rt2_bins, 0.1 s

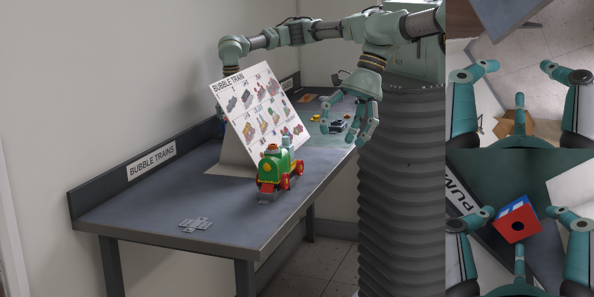R 467 -496 73, 0 0 -100, 15 99 0, 90, tips 0 -53 147, 46 27 146, -46 26 146. L 457 299 200, 45 8 -89, -62 -69 -37, 73, tips 0 45 147, 39 -22 146, -39 -22 147. Base. Camera 1044 1418 566, -25 -92 -29, -96 29 -7

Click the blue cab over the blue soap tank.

0 128 128 125 128 128 128 93 128 128 128 128 128 128 128 128 128 128 128 128 128 128 128 122 128 128 128 128 128 128 128 128 128 128 128 128
